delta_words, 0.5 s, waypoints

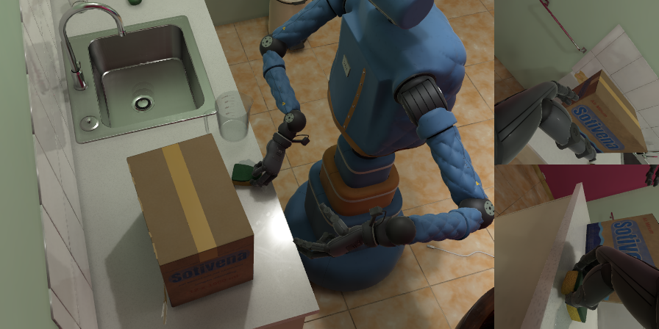R 29 1579 1028, -65 76 -2, -6 -8 -99, 34, tips 16 19 125, 26 70 126, 6 70 125, -13 40 67. L 162 1302 697, -70 25 67, 57 -37 73, 95, tips 17 9 123, 29 -101 125, 6 -103 124, -13 -40 67. Camera 1601, 0 83 56, 100 0 0

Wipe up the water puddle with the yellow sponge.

R left 15 away 44 tipaway 0 close 15t501509499i499495499m500496499r500500500 L right 0 close 1i500499500r500500499
